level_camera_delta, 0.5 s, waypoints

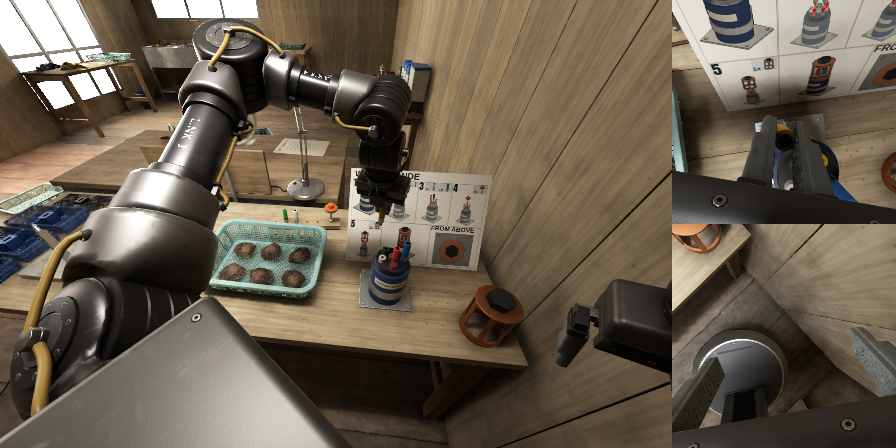R 302 274 79, 30 95 0, 78 -25 -57, 110. L 121 383 505, 17 92 35, 90 0 -44, 14. Head 40 41. Camera 633, 0 65 76, 100 0 0

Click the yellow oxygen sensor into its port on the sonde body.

R500500500 L543505441500491500486
